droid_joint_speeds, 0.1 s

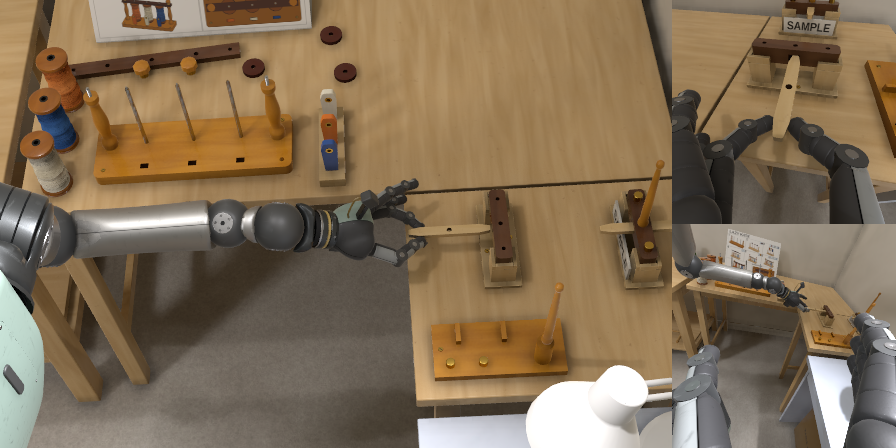R joints 23 53 -17 121 -61 33 125, 419 -79 291, -7 98 -20, 94 13 30, 126, tips 0 -75 145, 23 74 147, 0 74 147, -23 74 147. L joints -23 27 21 110 -8 -30 123, 532 535 58, 85 30 -43, 30 -95 -6, 12, tips 0 13 144, 23 -83 143, 0 -16 148, -23 -83 143. Torso joints 720. Camera 660 -369 1492, -15 53 -83, 98 16 -8

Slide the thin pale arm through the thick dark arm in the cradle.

[0.00, 0.00, 0.00, 0.00, 0.00, 0.00, 0.00, 0.00, 0.000, 0.000, 0.000, 0.000, 0.000, 0.000, 0.000, 0.000, 0.000, 0.000, 0.000, 0.000, 0.13, 0.03, -0.04, -0.09, -0.02, -0.03, -0.01, 1.00, 0.000, 0.000, 0.000, 0.000, 0.000, 0.000, 0.000, 0.000, 0.000, 0.000, 0.000, 0.000, 0.000]
